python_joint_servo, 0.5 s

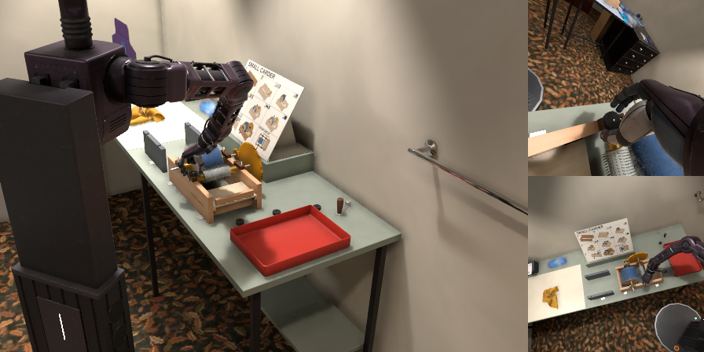R joints 81 19 -140 71 -7 26 72, 468 -38 128, 1 1 -100, -9 100 1, 38, tips 12 14 104, 20 64 105, 6 64 105, -8 34 55, -18 33 50. Torso joints 865. Base. Camera -933 -845 963, 82 32 -47, 37 -93 1
arm.servo_j([1.415, 0.329, -2.436, 1.240, -0.130, 0.459, 1.262])
arm.gripper.move(0.038)
arm.move_thumb(0.012, 0.014, 0.104)
arm.move_index(0.020, 0.064, 0.105)
arm.move_middle(0.006, 0.064, 0.105)
arm.move_ring(-0.008, 0.034, 0.055)
arm.move_little(-0.018, 0.033, 0.050)
torso.move(0.865)
base.move(0.000, 0.000, 0.000)

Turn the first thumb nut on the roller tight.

arm.servo_j([1.330, 0.273, -2.296, 1.001, -0.417, 0.838, 1.178])
arm.move_index(0.020, 0.065, 0.105)
arm.move_middle(0.005, 0.065, 0.105)
